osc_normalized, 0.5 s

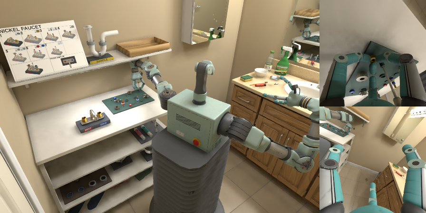R 398 -249 293, 29 95 -9, 95 -30 -4, 142, tips 0 -82 147, 71 41 147, -71 41 147. L 274 739 19, -12 -26 -96, 71 -70 10, 14, tips 0 16 133, 13 -7 133, -13 -7 133. Base. Camera -793 -466 861, 63 56 -54, 66 -75 -1

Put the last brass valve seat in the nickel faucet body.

[0.000, 0.001, 0.000, 0.000, 0.000, 0.000, -1.00, 0.000, 0.000, 0.000, 0.000, 0.000, 0.000, 0.000, 0.000, 0.000, -0.080, 0.100, 0.019, 0.209, -0.111, 0.469, 1.00, 0.000, 0.000, 0.000, 0.000, 0.000, 0.000, 0.000, 0.000, 0.000, 0.000, 0.000, 0.000]
